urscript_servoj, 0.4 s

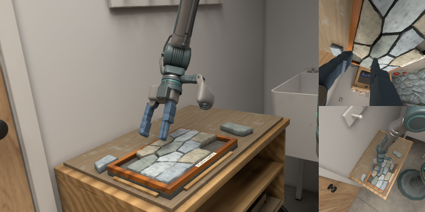R joints -12 59 102 -114 -40 32, 519 251 90, -12 57 -81, -99 -17 3, 50. Torso joints 377. Base. Camera 2 836 397, 63 -72 -27, -77 -64 -9
servoj([-0.2067, 1.0377, 1.7799, -1.9840, -0.6930, 0.5665])
rq_move(114)
set_torso([0.377])
set_base([0.000, 0.000, 0.0000])

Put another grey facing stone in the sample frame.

servoj([-0.2936, 1.1910, 1.3928, -2.1095, -0.7702, 0.9790])
set_base([0.000, 0.000, 0.0002])
